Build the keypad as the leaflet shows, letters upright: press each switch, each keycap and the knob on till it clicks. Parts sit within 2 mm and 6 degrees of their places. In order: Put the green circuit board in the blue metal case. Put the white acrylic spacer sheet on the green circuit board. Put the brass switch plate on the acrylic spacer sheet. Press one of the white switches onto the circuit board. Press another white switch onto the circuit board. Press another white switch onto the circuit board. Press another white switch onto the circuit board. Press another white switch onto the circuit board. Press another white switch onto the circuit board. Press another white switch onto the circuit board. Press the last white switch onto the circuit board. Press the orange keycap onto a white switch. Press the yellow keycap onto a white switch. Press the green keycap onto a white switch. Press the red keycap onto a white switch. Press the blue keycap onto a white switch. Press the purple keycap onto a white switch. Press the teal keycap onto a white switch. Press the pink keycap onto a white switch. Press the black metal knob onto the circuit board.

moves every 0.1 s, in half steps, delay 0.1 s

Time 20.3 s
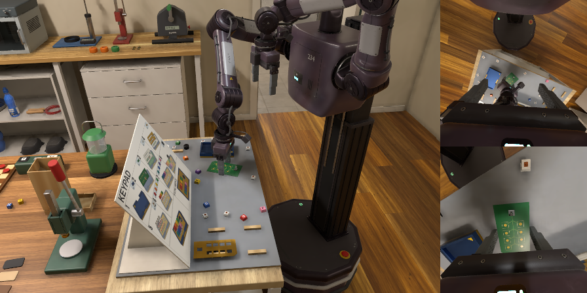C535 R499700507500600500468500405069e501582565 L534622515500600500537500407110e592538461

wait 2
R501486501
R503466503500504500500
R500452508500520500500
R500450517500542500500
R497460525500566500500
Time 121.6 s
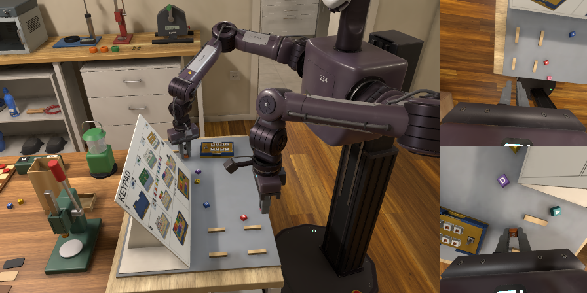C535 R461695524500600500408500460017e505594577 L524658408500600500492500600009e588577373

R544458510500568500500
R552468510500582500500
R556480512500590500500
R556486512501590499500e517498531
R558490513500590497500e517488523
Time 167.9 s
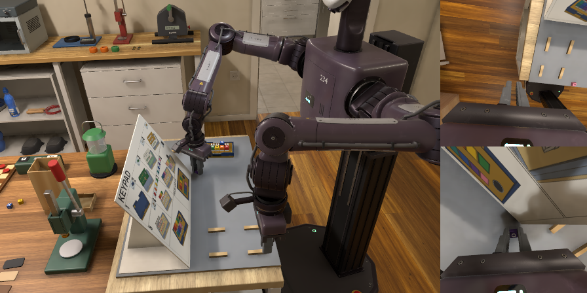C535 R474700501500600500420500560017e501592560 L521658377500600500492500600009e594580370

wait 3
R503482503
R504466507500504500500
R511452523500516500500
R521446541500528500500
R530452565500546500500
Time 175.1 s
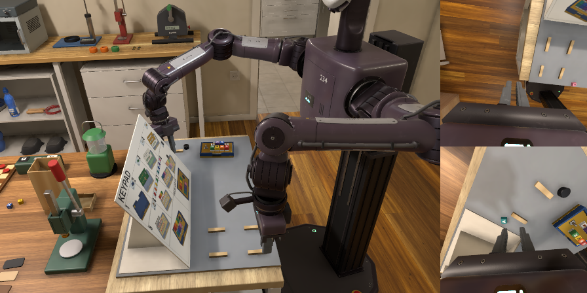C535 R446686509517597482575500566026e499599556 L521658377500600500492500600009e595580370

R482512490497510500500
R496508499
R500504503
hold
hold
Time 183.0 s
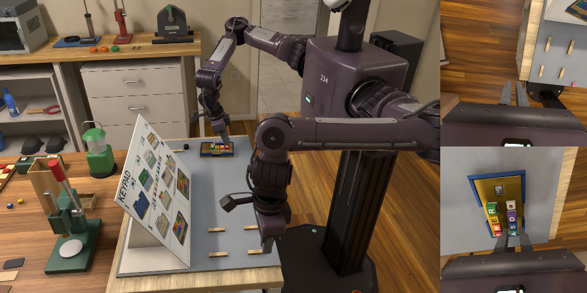C535 R503693539530595499503500600027e517596597 L521658377500600500492500600009e594580370

R503498500
hold
hold
hold
hold
R497482500e499486496
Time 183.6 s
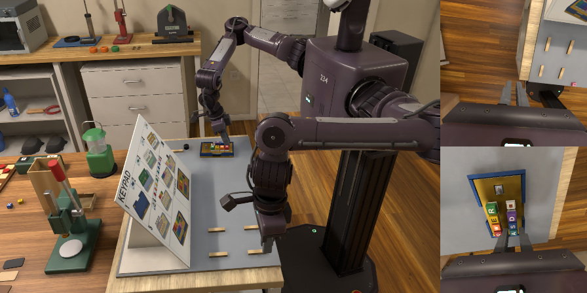C535 R503693539530595500503499600022e517596597 L521658377500600500492500600009e594580370

R494466494499500501504
R507464468500496503500
R520470438500494506500
R531478411500492508500
R536486394500490511500
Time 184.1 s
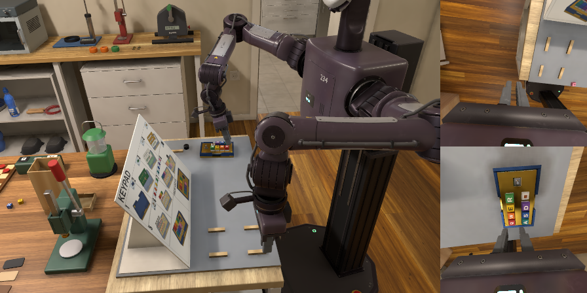C535 R506685526526597501498500600026e513591590 L521658377500600500492500600009e594580370

R538490387500490511500e453484406
R538492384498490510500e457484396
R539494386497488511500e464490389
R538498387497488511500e471496385
R538500387497490511500e481500381
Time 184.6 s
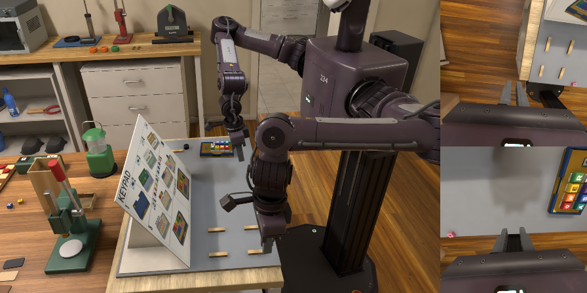C535 R516683493515599503487499599026e502588561 L521658377500600500492500600009e594580370

R538500387497490511500e493502378
R538502387497490511500e505502374
R536506389497490511500e515502379
R536508397496490510500
R532510407496490510500
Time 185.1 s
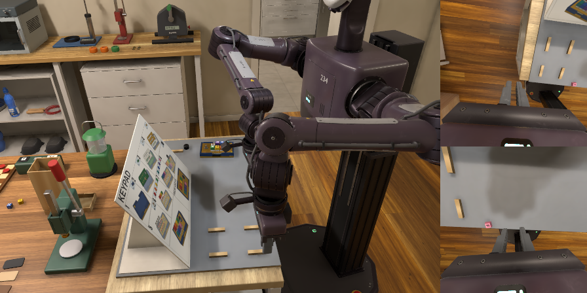C535 R526684462504600502478499598026e504588527 L521658377500600500491500600009e594580370

R523512430497492508500
R517512452497496506500
R509510477497498503500
R503506494
R500502500
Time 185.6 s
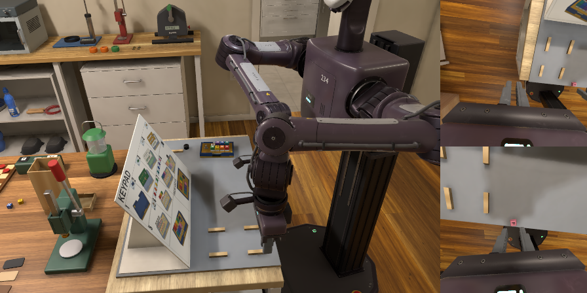C535 R530688450500600500474500597026e508591515 L521658377500600500492500600009e594579370

hold
hold
R503500503
hold
hold
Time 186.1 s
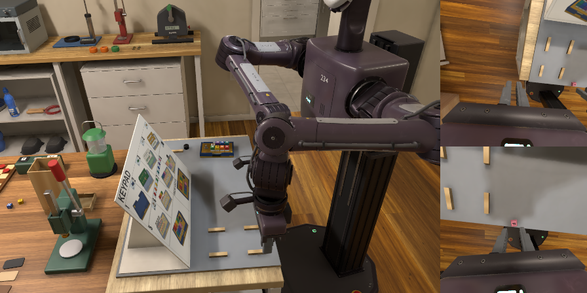C535 R530688449500600500474500597026e508591515 L521658377500600500492500600009e594580370

R501500504
hold
hold
R503498503
hold
R500510503
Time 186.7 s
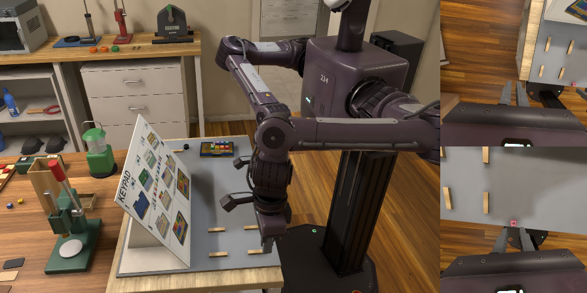C535 R530688450500600500474500597026e508591515 L521658377500600500492500600009e594580370

R500532503
R503546503
R501548501
R501536501
R500520503
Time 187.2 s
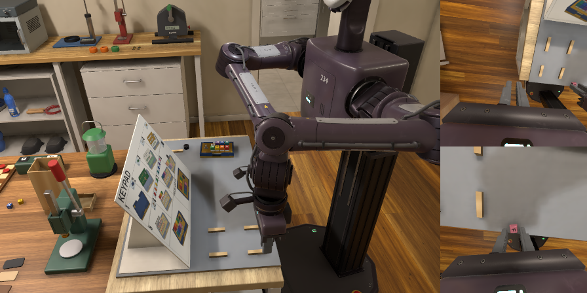C535 R530699450500600500474500597026e508597513 L521658377500600500492500600009e594580370

hold
hold
R503500503500500500474
hold
hold
R500498503
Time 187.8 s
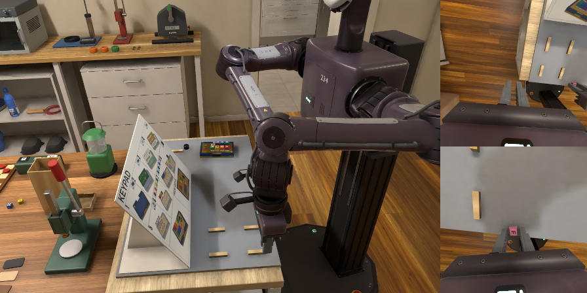C535 R530700450500600500474500597026e508598513 L521658377500600500492500600009e594580370

hold
hold
hold
hold
R500482503499504501500
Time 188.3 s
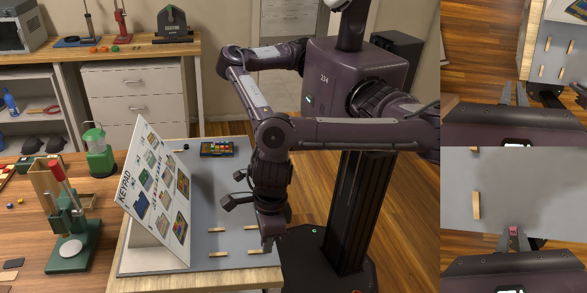C535 R530700450500600500474500597017e508598513 L521658377500600500492500600009e594580370

R497466508499510501500
R488458528500528500500
R480460551501550499500e478484552
R471466568499570499500e478472566
R465474576500582500500e479474573
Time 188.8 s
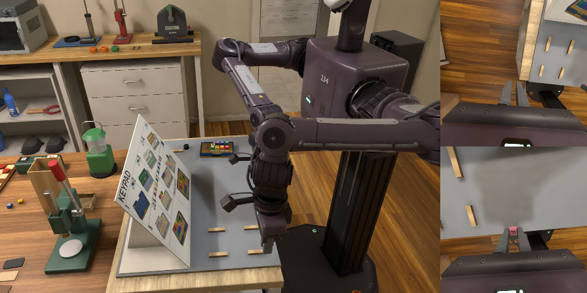C535 R524689462500600499519501598017e504592525 L521658377500600500492500600009e594580370

R464480580500586500500e482482579
R464484583501588499500e488478582
R462486582501588499500e492488581
R464488580500588500500e495500583
R464492583500588500500e501500586
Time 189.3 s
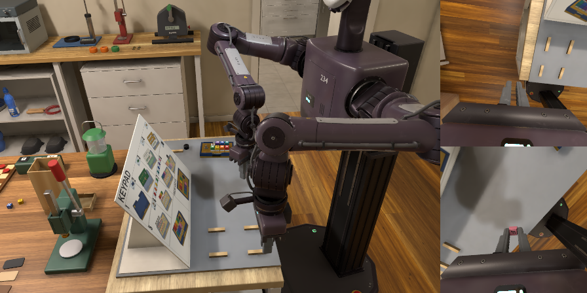C535 R515686482500600499582501557017e501588549 L521658377500600500492500600009e594580370

R462492582500588500500e509486581
R462494582501588499500e512494581
R462494582501588499500e515508584
R464498583500588500500e520514584
R462500582500588500500e525514579
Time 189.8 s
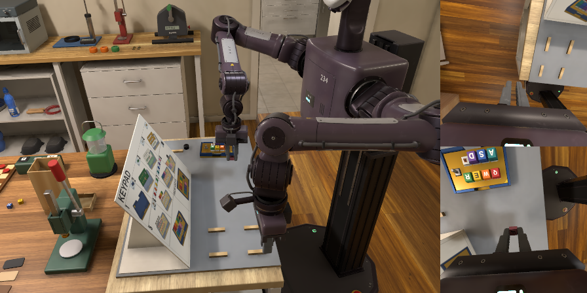C535 R503684507500600499594500467017e505588573 L521658377500600500492500600009e594580370

R462500582500588500500
R462500582500588500500
R464502580500588500500
R464504580503588500500e533514557
R467506575501580499500e532512547
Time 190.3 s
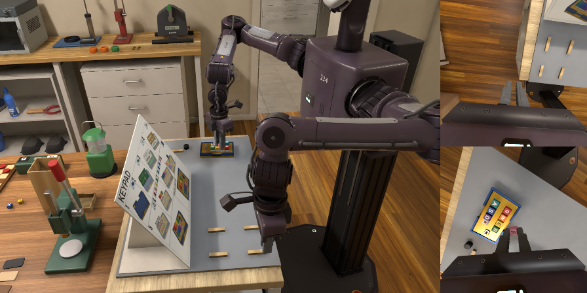C535 R493685527500600500545500410017e514593594 L521658377500600500492500600009e594580370

R470508566500572500500e528516537
R477512554501558501500e521512527
R484512538501540501500
R491508520500522500500
R497506508500508500500
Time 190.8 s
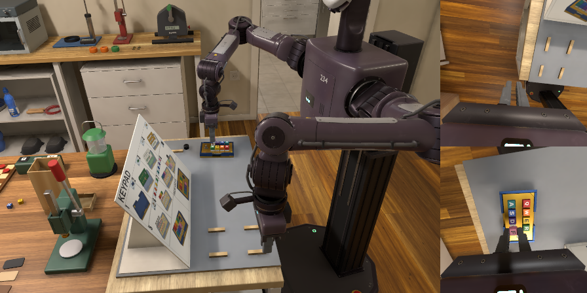C535 R487688539500600500498500400017e520596601 L521658377500600500492500600009e594580370

hold
hold
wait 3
R501498499
R501496499500502500500
hold
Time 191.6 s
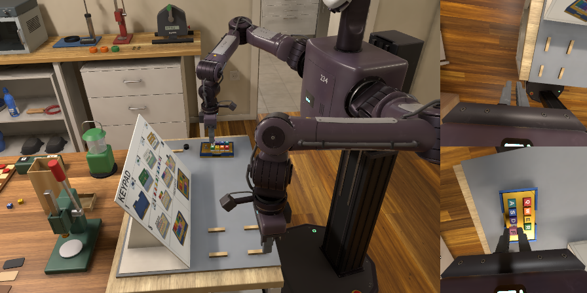C535 R487688539500600500497500400017e520596601 L521658377500600500492500600009e594580370

hold
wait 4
R501510499500498500500
R501518499499496501500
R501516499499496501500
R503514500
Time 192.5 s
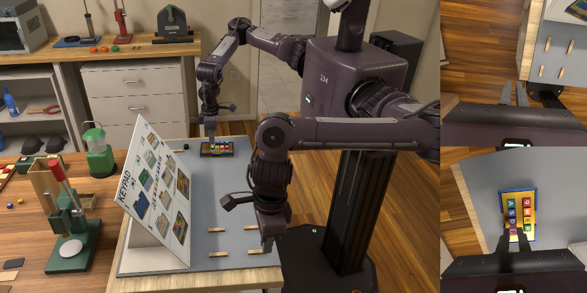C535 R487691539500600500499500400017e520597601 L521658377500600500492500600009e594580370

R501512501
R501512501
R503512500
R503516500
hold
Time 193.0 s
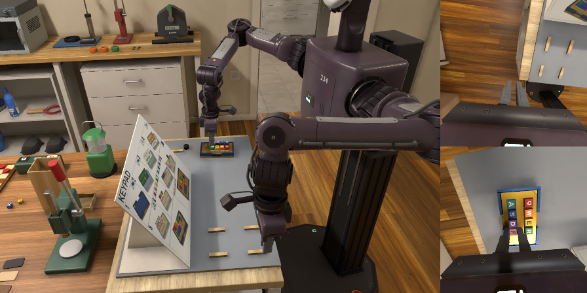C535 R487693539499600500499500400017e519598600 L521658377500600500492500600009e594580370

hold
R503508500499500499510
R503500500499500499505
hold
hold
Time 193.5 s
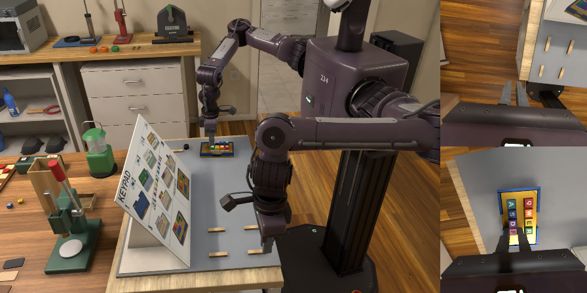C535 R487693539500600500499500400021e519598600 L521658377500600500492500600009e594580370

R503498500
hold
R501498501
hold
hold
R501486501
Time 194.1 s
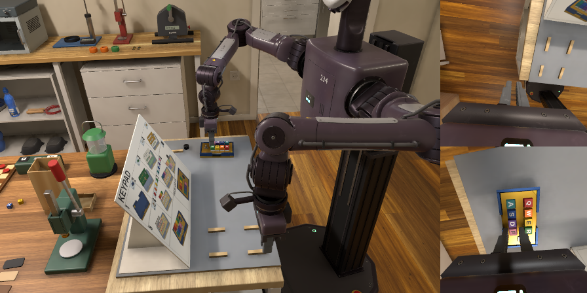C535 R487693539500600500499500400022e519598600 L521658377500600500491500600009e594580370

R499472501500498500509
R482464504501490501500
R460466508500478500500
R438476511500466500500e483480477
R421486513500458500500e473478464
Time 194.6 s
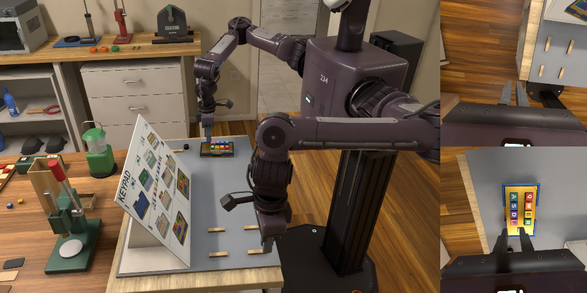C535 R481686540500600499511499401031e518595599 L521658377500600500492500600009e594580370

R421496513500458500500
R431504512500462500500
R449510511501470501500
R463512508500478503500
R483510505
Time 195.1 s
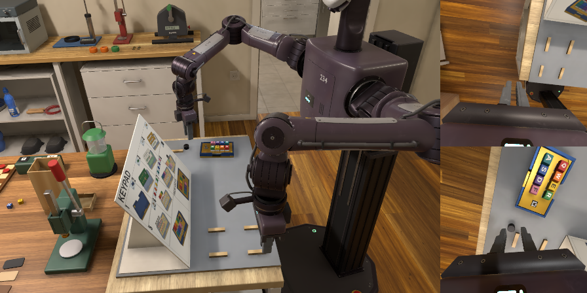C535 R461686543500600500544500410031e512593591 L521658377500600500492500600009e594580370

R497506503500496500500
R501502501
hold
hold
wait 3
R503520500
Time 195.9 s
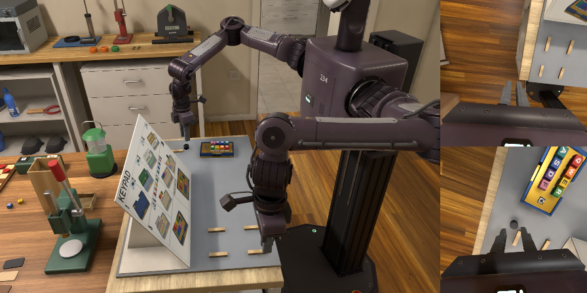C535 R460688543500600500548500412031e512594590 L521658377500600500492500600009e594580370

R503542500
R503548500
R500540500
R501526501
R503512500
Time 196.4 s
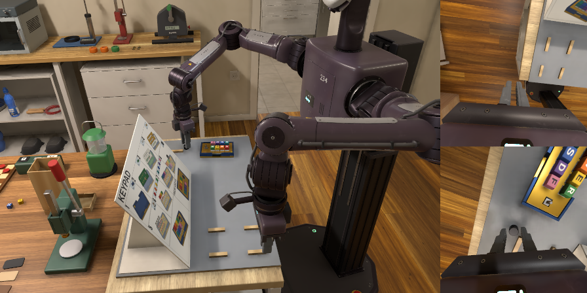C535 R460698543501600500548500412031e510598589 L521658377500600500492500600009e594580370

hold
hold
R501498501500500500469
hold
hold
hold
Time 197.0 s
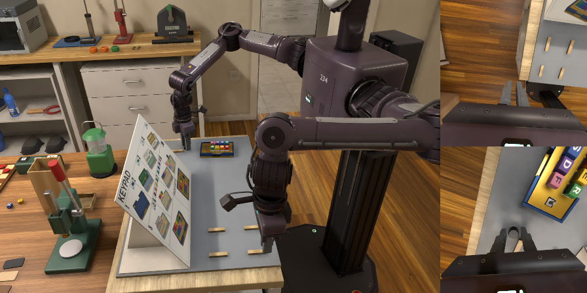C535 R460699543500600500548500412021e510599589 L521658377500600500492500600009e594580370

hold
hold
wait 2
R503480500
R507462499499504501500
R526448492499518501500e511476511
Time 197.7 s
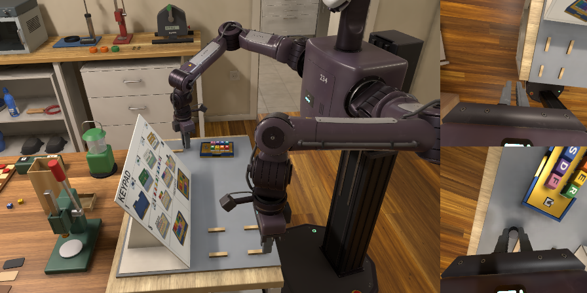C535 R461694543500600499545499411021e511597590 L521658377500600500492500600009e594580370

R548444486500532500500
R570456477501546499500
R579476472501556499500
R567494477500548500500
R548508483499536499500
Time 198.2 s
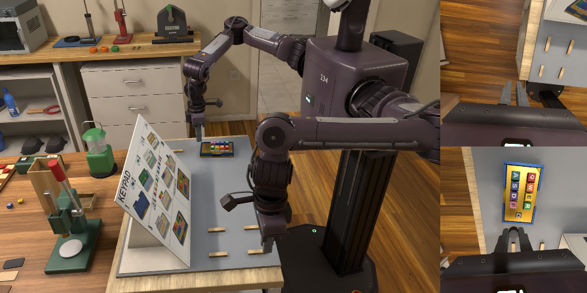C535 R477686537499600500507500400021e516595596 L521658377500600500492500600009e594580370

R527510490499520499500
R513508496500508500500
hold
hold
hold
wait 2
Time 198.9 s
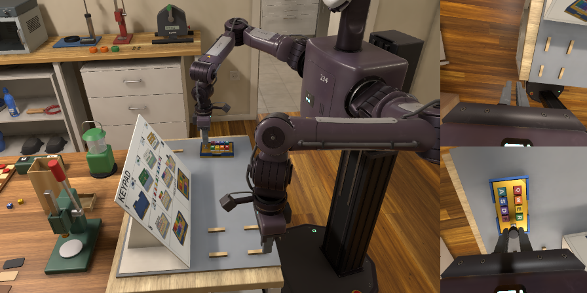C535 R481688535500600500497500400021e516596596 L521658377500600500492500600009e594580370

hold
R501506501
R501514501
R501518501
R501516501
R501512501
R501508501
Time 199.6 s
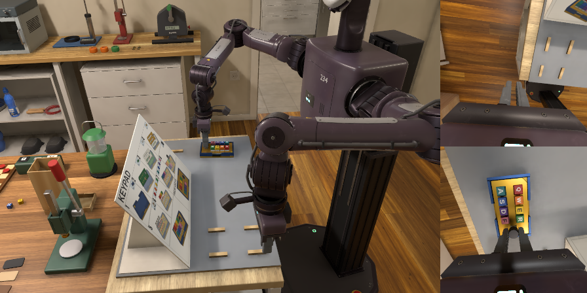C535 R481692535500600500497500400021e515598596 L521658377500600500492500600009e594580370

R501508501
R501508501
R501506501
hold
hold
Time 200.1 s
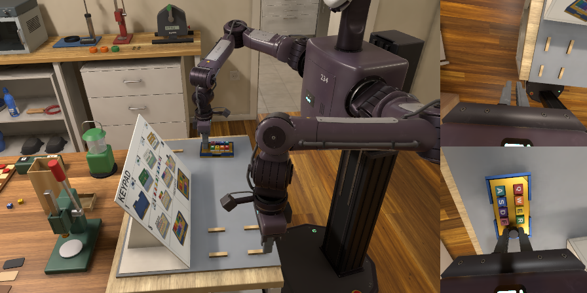C535 R481693535499600500497500400021e515598595 L521658377500600500492500600009e594580370

R503502503500500500510
R503500503500500500506
hold
hold
hold
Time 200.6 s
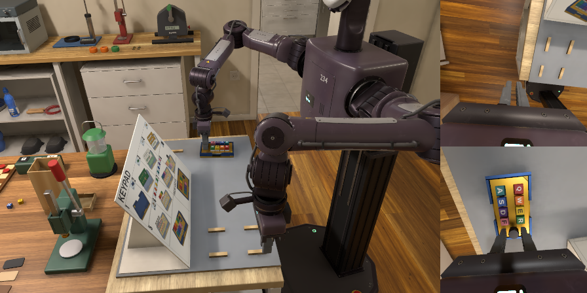C535 R481693535500600500497500400027e515598596 L521658377500600500492500600009e594580370

hold
hold
R500496500
R500488500
R503478500e500486497
R504480501
